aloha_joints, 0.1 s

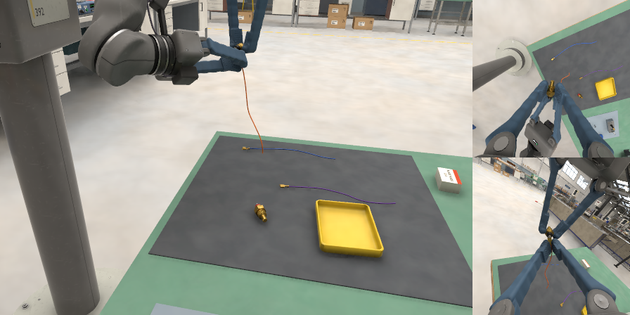R joints 120 -15 146 126 81 137 117, 558 -195 212, 72 67 -17, 62 -52 59, 2. L joints 98 -16 -77 41 135 -127 -27, 567 -163 238, -4 -5 -100, 76 -64 0, 16. Camera 582 -906 365, -3 89 -46, 100 4 3
[1.705, -0.288, -1.350, 0.715, 2.362, -2.210, -0.465, 0.13, 2.095, -0.269, 2.545, 2.193, 1.414, 2.388, 2.034, 0.02]

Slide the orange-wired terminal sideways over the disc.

[1.704, -0.288, -1.351, 0.716, 2.359, -2.209, -0.464, 0.00, 2.088, -0.250, 2.580, 2.207, 1.446, 2.462, 1.513, 0.00]
